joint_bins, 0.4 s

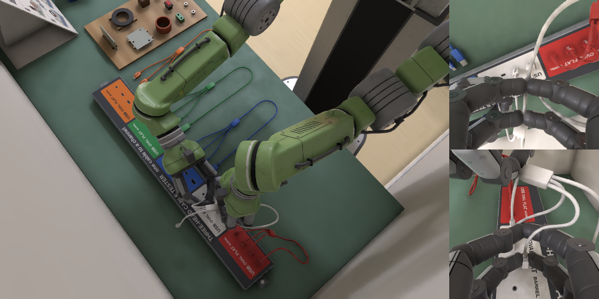R joints 9 5 47 31 91 -92 22, 618 -57 76, 29 84 -45, 95 -31 5, 0, tips 18 -5 143, 18 4 143, -18 9 146, -18 -7 145. L joints -20 23 40 47 136 129 25, 608 -3 131, 10 -8 -99, 63 78 0, 0, tips 18 8 131, 18 -5 132, -18 -7 132, -18 6 132. Torso joints 724. Base. Camera 802 66 980, -32 -17 -93, -61 79 6

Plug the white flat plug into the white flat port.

125 134 126 121 128 115 133 0 128 128 128 128 127 128 128 128 128 128 128 128 130 132 126 124 131 126 120 0 128 128 128 128 128 128 128 128 128 128 128 128 128 128 128 128
